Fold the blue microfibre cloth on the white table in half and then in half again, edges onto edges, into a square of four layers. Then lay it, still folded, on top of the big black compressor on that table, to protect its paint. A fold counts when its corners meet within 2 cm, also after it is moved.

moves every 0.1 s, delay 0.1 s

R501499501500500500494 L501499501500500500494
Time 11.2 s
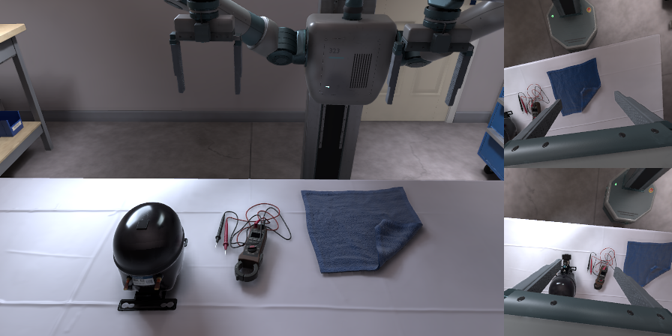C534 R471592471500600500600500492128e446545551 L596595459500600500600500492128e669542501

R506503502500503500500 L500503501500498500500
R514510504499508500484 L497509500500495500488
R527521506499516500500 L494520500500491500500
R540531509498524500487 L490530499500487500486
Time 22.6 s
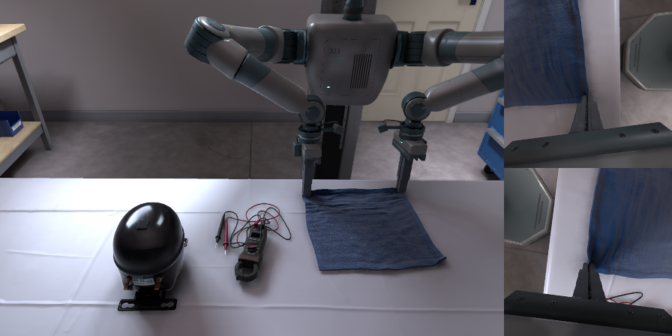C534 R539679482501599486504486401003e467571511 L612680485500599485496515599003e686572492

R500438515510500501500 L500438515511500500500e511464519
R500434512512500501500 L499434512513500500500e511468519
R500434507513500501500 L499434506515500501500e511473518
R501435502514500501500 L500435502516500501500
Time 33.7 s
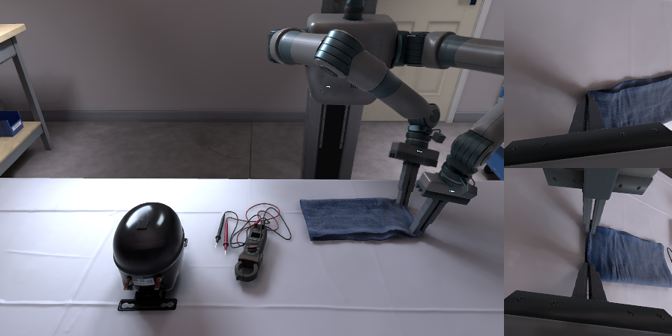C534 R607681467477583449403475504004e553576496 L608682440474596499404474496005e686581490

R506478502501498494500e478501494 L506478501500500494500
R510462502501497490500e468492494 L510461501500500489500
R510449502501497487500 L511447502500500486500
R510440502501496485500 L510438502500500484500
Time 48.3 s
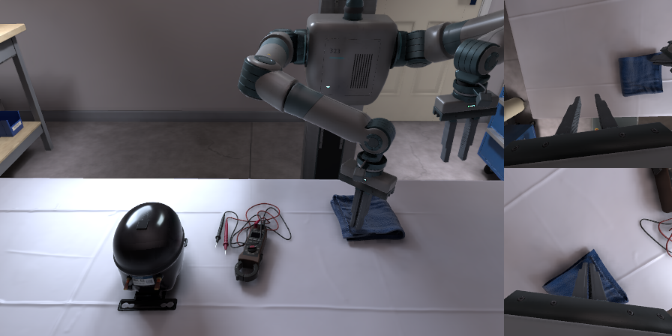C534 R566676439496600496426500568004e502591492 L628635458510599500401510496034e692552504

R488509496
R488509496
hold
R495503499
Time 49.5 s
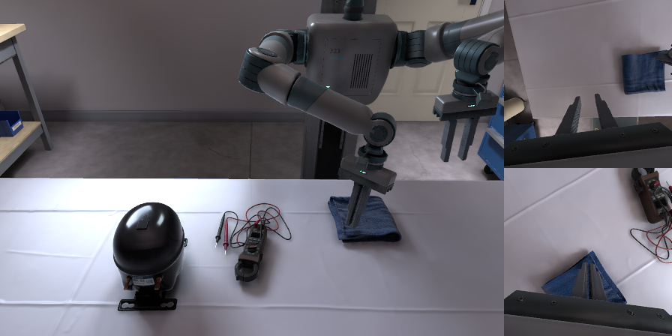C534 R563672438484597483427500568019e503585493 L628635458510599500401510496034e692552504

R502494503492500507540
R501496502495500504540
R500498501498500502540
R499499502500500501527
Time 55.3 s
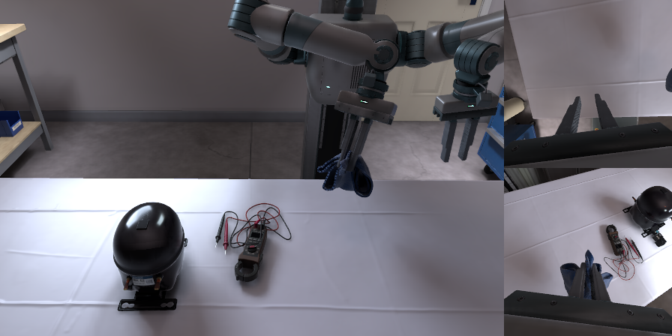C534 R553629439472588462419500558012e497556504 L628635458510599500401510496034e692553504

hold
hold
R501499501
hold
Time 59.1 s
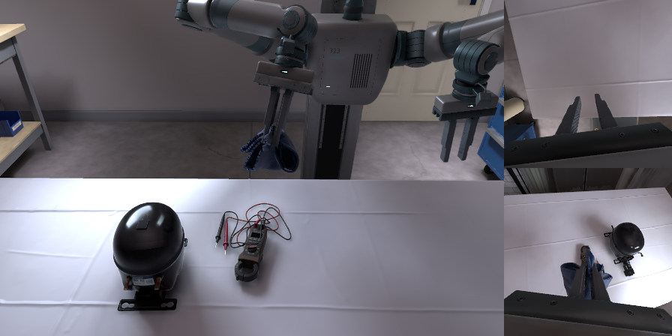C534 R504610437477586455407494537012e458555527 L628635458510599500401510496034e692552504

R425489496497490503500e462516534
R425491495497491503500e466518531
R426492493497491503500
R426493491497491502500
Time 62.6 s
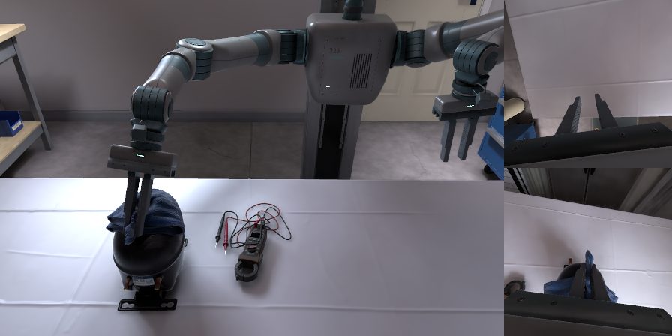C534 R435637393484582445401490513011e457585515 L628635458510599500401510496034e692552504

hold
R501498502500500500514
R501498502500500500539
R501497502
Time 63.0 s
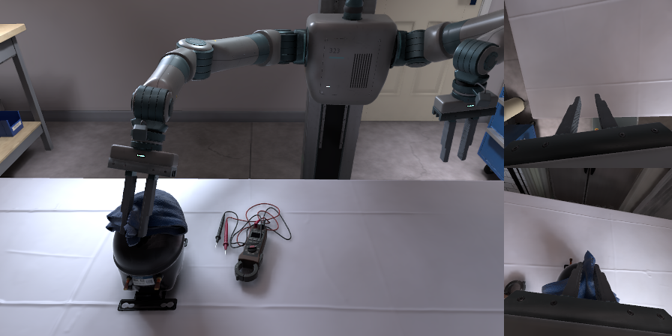C534 R435637393484582445401490513040e457585515 L628635458510599500401510496034e692552504

R501496502500500500524
R501494502
R501491502
R502487503
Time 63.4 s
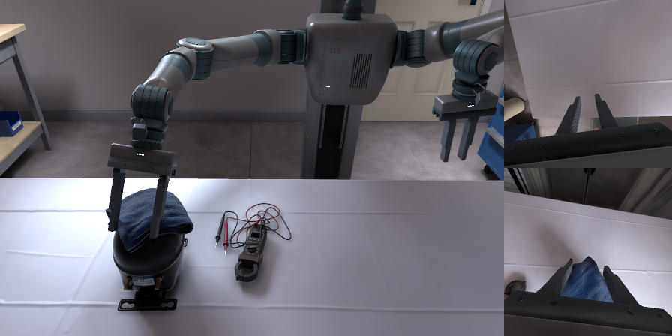C534 R435636393484582445401490513074e457585515 L628635458510599500401510496034e692552504

R502482505499500500494
R503475508
R503469511500500500491
R504469512
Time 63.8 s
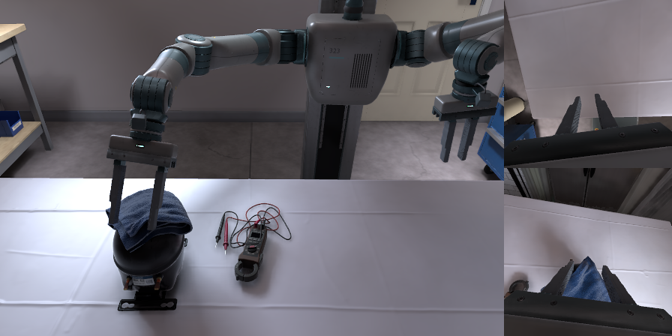C534 R436631394484582445401490513059e456583516 L628635458510599500401510496034e692552504

R504472511
R503481508
hold
hold
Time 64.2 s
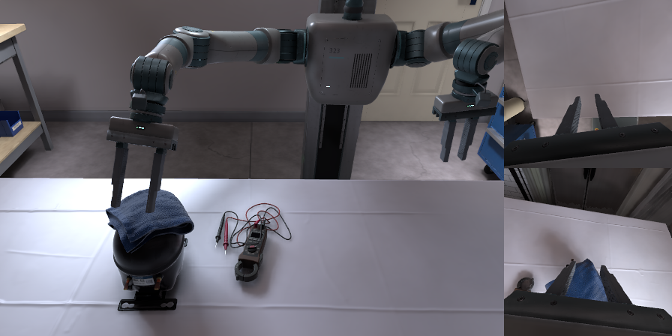C534 R437623397484582445401490513060e455578519 L628635458510599500401510496034e692552504

R501498502
hold
hold
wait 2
R500500495498500501460
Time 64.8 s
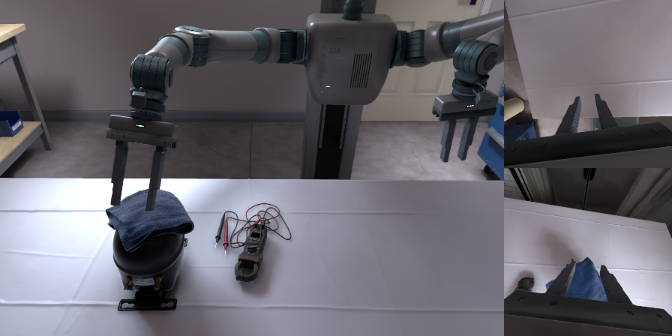C534 R437623397484582445401490513060e454578519 L628635458510599500401510496034e692552504

R499502489497500501460
R498506484497500501460
R498510483497500501488
R499514485497500502500
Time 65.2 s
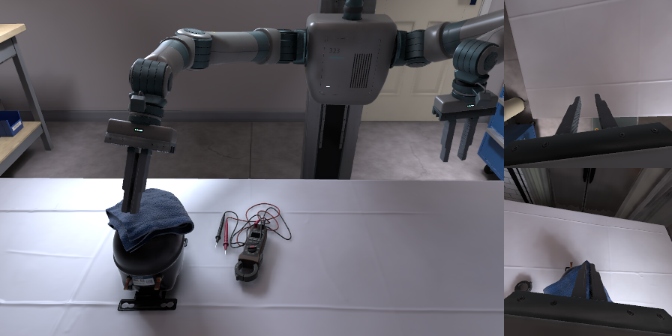C534 R436624394484581443401490513004e456579517 L628635458510599500401510496034e692552504

R499517488497500502500
R499519491
R499520494498500501500
R500521496
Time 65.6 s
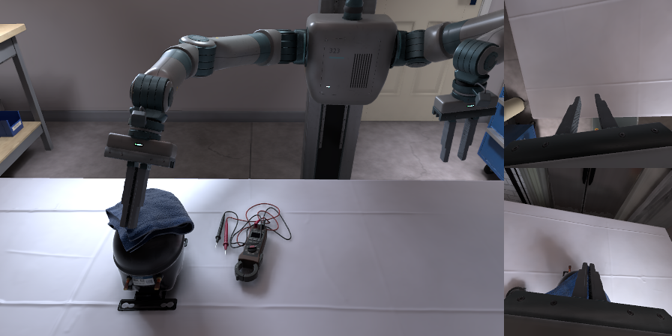C534 R435630389483579441402489514004e459583514 L628635458510599500401510496034e692552504

R500522499
R501521500
R501520501
R501514501
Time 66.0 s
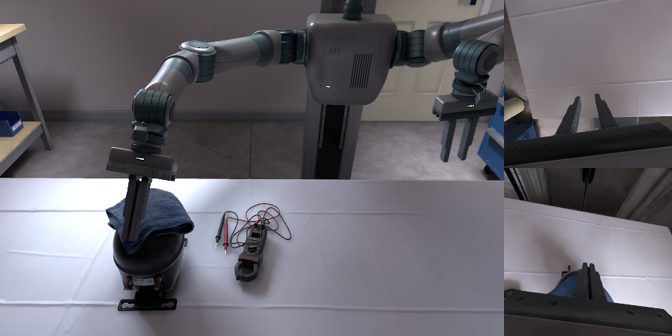C534 R435637388482578440402488514004e459586513 L628635458510599500401510496034e692552504

hold
R501502502
hold
hold
R501491502500500500504
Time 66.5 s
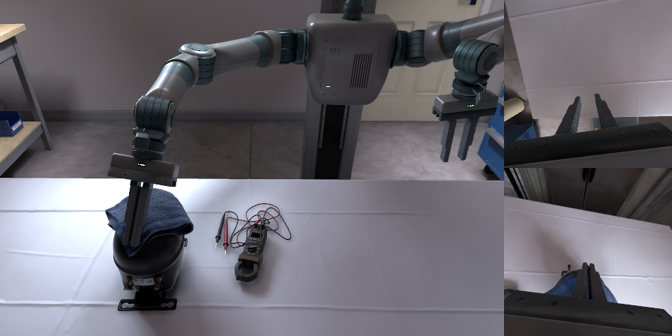C534 R435639388482578440402488514004e459588513 L628635458510599500401510496034e692552504

R501480503500500500521
R503462507e504479500
R504447512500500500539
R506436519
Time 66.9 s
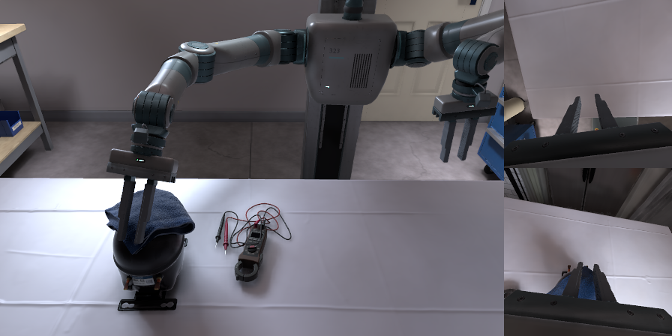C534 R435635388482578440402488514025e459586514 L628635458510599500401510496034e692552504

R507435524500500500535
R507444525
R506456522
R505473515
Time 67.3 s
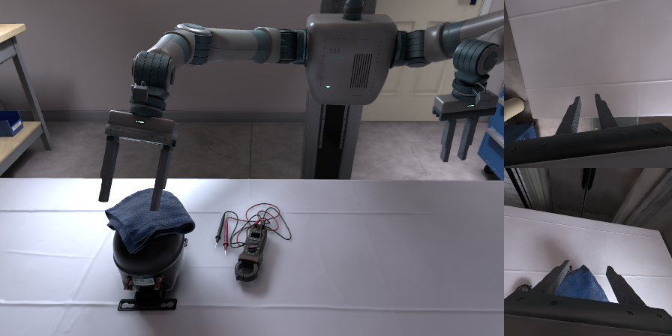C534 R437616394482578440402488514090e455575519 L628635458510599500401510496034e692552504

R503486509
hold
hold
hold
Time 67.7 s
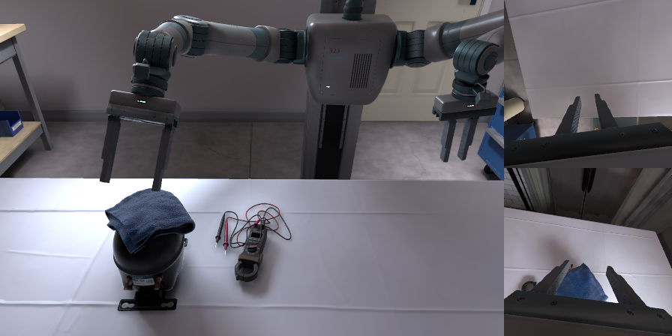C534 R438610398482578440402488514090e453571522 L628635458510599500401510496034e692552504

hold
hold
hold
hold
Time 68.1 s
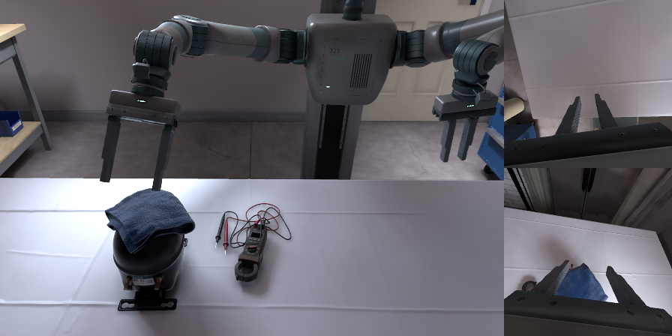C534 R438610398482578440402488514090e453571523 L628635458510599500401510496034e692552504

hold
hold
hold
hold
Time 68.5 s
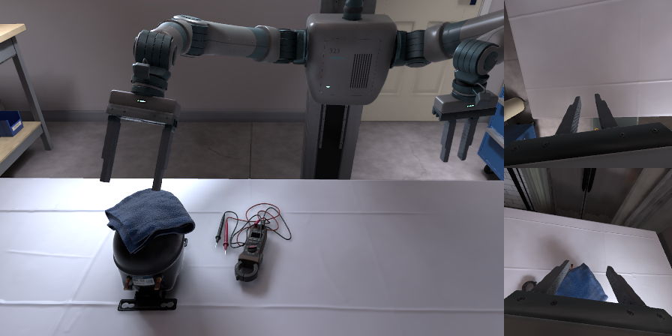C534 R438610398483578440402488514090e453571523 L628635458510599500401510496034e692552504

done
